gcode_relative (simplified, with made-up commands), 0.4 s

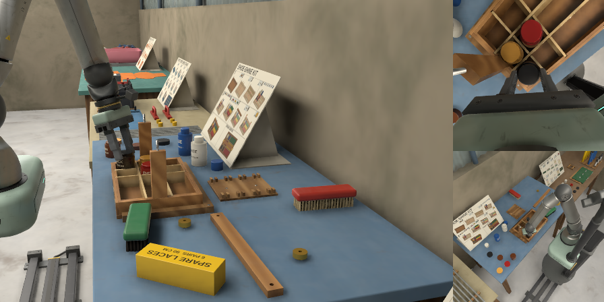R 345 190 76, 23 -18 -96, -61 -79 0, 48. Base. Camera 286 -1065 441, 26 92 -28, 96 -27 0

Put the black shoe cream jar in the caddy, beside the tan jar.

G91 G1 X-0.8 Y-0.1 Z-17.2 A0.0 B0.0 C0.0 S37.7
